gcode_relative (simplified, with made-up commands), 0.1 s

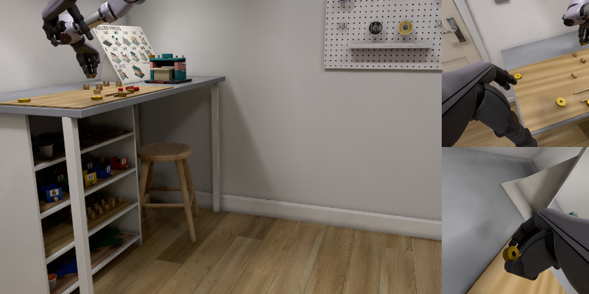R 352 -360 859, -22 5 -97, -5 -100 -4, 19, tips 14 27 125, 22 63 125, 5 60 126, -12 42 57, -27 39 52. L 160 200 1010, -12 -41 -90, -98 22 3, 96, tips 15 10 124, 26 -104 125, 5 -104 126, -11 -40 66, -27 -38 59. Base. Camera -392 1409 998, 10 -96 -24, -99 -10 -1

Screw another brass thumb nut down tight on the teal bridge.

T1 G91 G1 X-0.2 Y0.1 Z18.9 A0.0 B0.0 C0.0 S4.4
T1 M100 (thumb) 0.4 1.9 -0.9
